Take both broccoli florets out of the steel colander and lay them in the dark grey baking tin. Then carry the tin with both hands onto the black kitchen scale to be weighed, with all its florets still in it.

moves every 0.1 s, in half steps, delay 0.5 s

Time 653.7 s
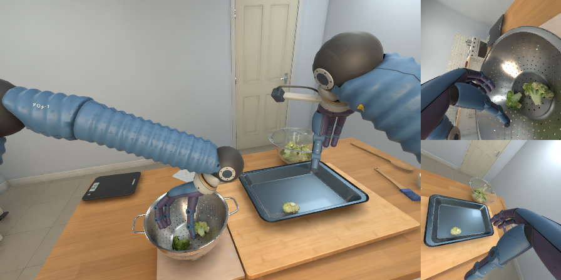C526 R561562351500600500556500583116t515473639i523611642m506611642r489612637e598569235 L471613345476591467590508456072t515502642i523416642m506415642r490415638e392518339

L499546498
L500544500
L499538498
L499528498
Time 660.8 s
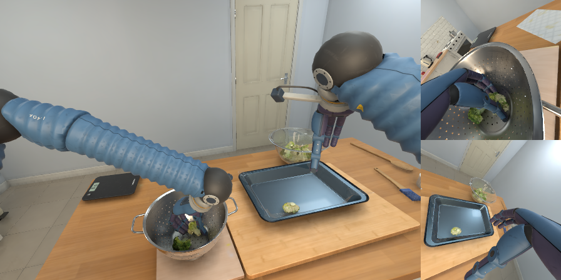C526 R560562351500600500556500583116t515473639i523611642m506611642r489612637e598569235 L479628358505600504591497458044t514494644i523434642m506435642r490434638e386523342

Lt500488502i499506498m500504499
Lt500490501i499506498
Lt500490501i499507498m500506498r500501499
L499496498
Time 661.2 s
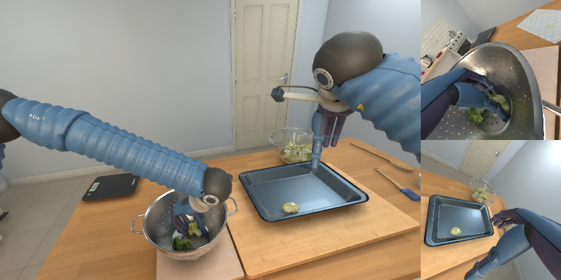C526 R560562351500600500556500583116t515473639i523611642m506611642r489612637e598569235 L479628357505600504591497458040t515493644i523439642m506439642r490443638e386523343

L499480498t500490501r500502500e506492495
L500460497500502500500
L506436498501510502500
L508420501501518502500
L515414504503528500500
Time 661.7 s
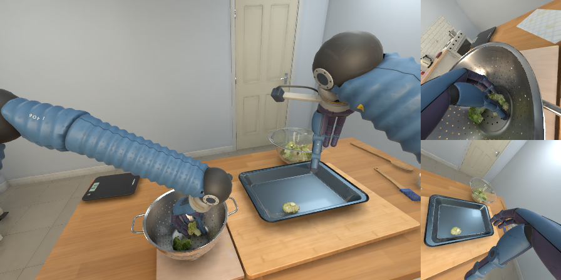C526 R560562351500600500556500583116t515473639i523611642m506611642r489612637e598569235 L479628357506600504591497458036t515490644i523440642m506439642r490444638e386523343

L519416506503534500500e490476480
L526426509504536502500e498478484
L533436511504538502500e505486489
L543450516503538500500e515494497
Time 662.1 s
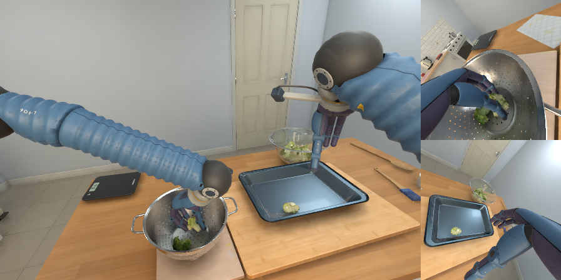C526 R560562351500600500556500583116t515473639i523611642m506611642r489612637e598569235 L479621358505600504590497456036t515491644i523440642m506439642r490445638e385520340

L553466519503536500500
L562478522503536500500
R500498497 L570488526503538500500
L574494528503538500500e548516512
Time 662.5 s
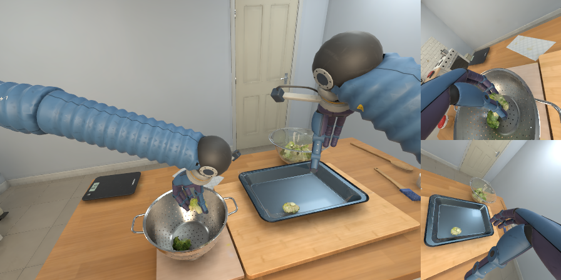C526 R560562351500600500556500583116t515473639i523611642m506611642r489612637e598569235 L483604359505600504577499436036t515491644i523440642m506439642r490445638e381514336

L574498528503538500500e548516512
L574498528504538499500e547520513
L574500528504536499500e546524516
L574506528504536499500e546528519
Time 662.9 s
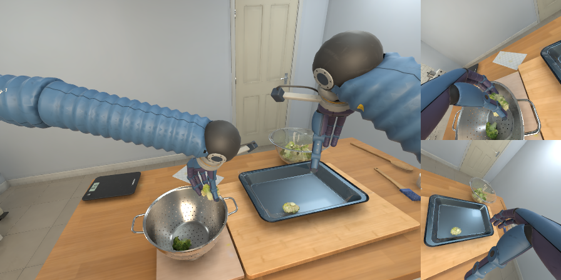C526 R560562351500600500556500583116t515473639i523611642m506611642r489612637e598569235 L494596364505600504556501417036t515491644i523440642m506439642r490445638e385513335

L574508528503538500500e546530519
L571510527503538500500e543534518
L571514527503536498500e544538520
L571516527503536498500e544540520
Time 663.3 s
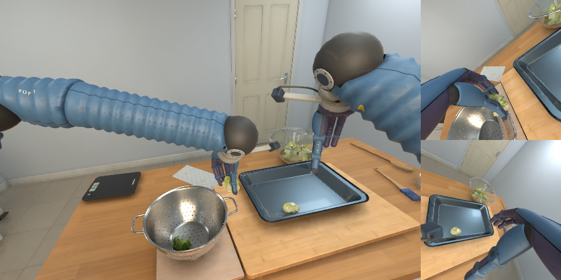C526 R561562351500600500556500583116t515473639i523611642m506611642r489612637e598569235 L511596370505600504530503405036t515491644i523440642m506440642r490445638e394516337

L571518527504538499500e544542520
L571524527503538500500e547548521
L571524527502538499500e547550521
L570524529502536499500e547552521
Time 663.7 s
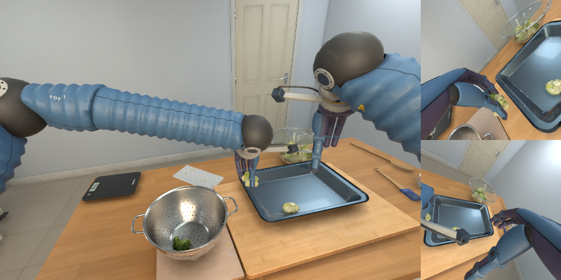C526 R561562351500600500556500583116t515473639i523611642m506611642r489612637e598569235 L527598377504600505503505400036t515491644i523440642m506440642r490445638e403521340

L570524529503536498500e550554518
L571524527503538498500e552558517
L569528527503538500500e553564516
L571526527502538499500t499490501i500505499m500505499r500501499e558564512
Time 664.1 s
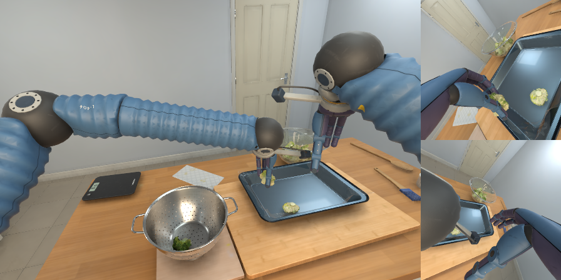C526 R561562351500600500556500583116t515473639i523611642m506611642r489612637e598569235 L543602383505600505475506403036t515491644i523440642m506440642r490445638e411528343

L571526527502536499500e563574512
L569536527502534499500e566580509
L563548526502532499500
L547556518503520498500
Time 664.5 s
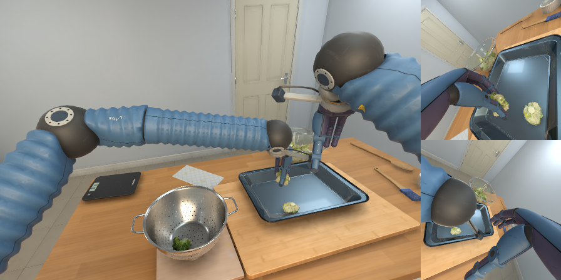C526 R561562351500600500556500583116t515473639i523611642m506611642r489612637e598569235 L558608389506600505449508414036t515491644i523440642m506440642r490445638e421538346

L524560510502508499500
L508548501
L500534500500500497500e514528502
L497518500e513518501
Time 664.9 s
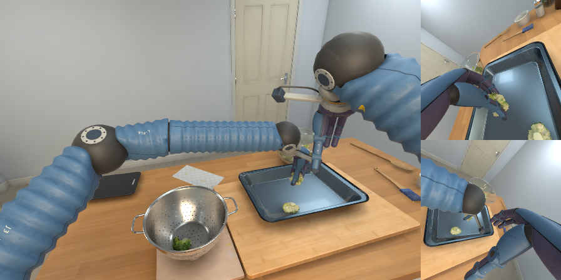C526 R561562351500600500556500583116t515473639i523611642m506611642r489612637e598569235 L574615396506600505428507431036t514490644i523440642m506439642r489444638e433551348

hold
hold
hold
Lt501490501
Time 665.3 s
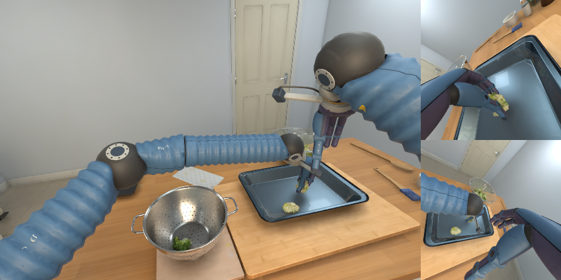C526 R561562351500600500556500583116t515473639i523611642m506611642r489612637e598569235 L581627398506600505421508439036t514490644i523440642m506439643r489444638e440561349

hold
L494496499
hold
L494496499
hold
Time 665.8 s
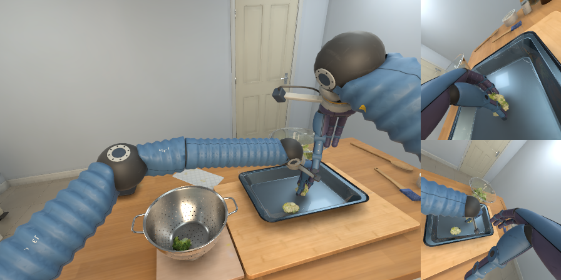C526 R561562351500600500556500583116t515473639i523611642m506611642r489612637e598569235 L581629399507600506421509439036t514490644i523440642m506439643r489444638e440562349

hold
Lt500492501
Lt500496500i500502499m500502499r500501500
Lt500501500i500499500m500499500r500499500
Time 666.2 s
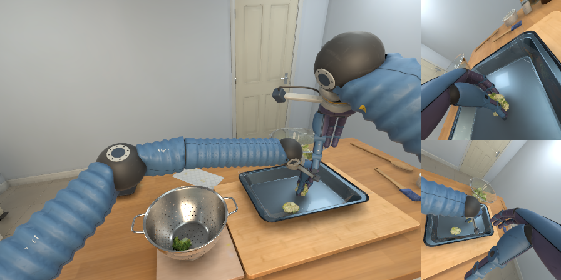C526 R561562351500600500556500583116t515473639i523611642m506611642r489612637e598569235 L581629399507600506422509439036t515490644i523440642m506439643r489444638e439562349

hold
Lt500501500r500499500
Lt500501500i500499500m500499500r500499500
Lt500502500i500498500m500498500r500498500
Lt500506500i500493500m500493500r500493500
Lt500508499i500488500m500488500r500488500
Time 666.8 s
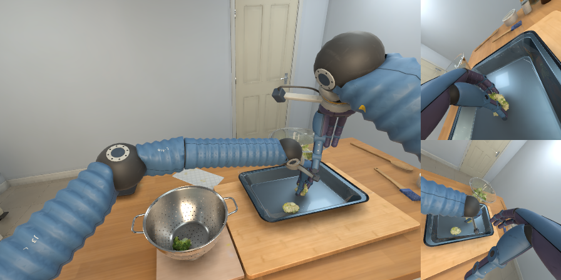C526 R561562351500600500556500583116t515473639i523611642m506611642r489612637e598569235 L581629399507600505422509439038t515492644i524439643m506438643r489444638e439562350

Lt500510498i500484500m500484500r500484500
Lt500510497i500485499m500486499r500480500
Lt500510500i500487499m500488499r500482500
Lt500510500i500489500m500489500r500485499
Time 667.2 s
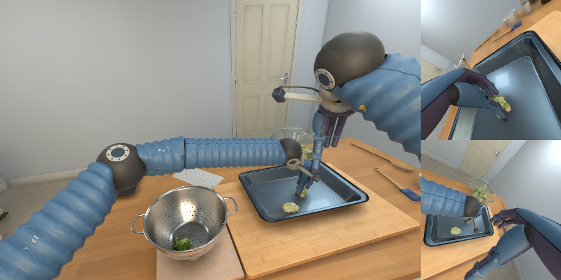C526 R561562351500600500556500583116t515473639i523611642m506611642r489612637e598569235 L581629399507600505422509439042t515494644i523437643m506436643r489442638e439562350

Lt500510500i499489500m500489500r500488499
Lt500509498r500492500
Li500496500
Lt500502499
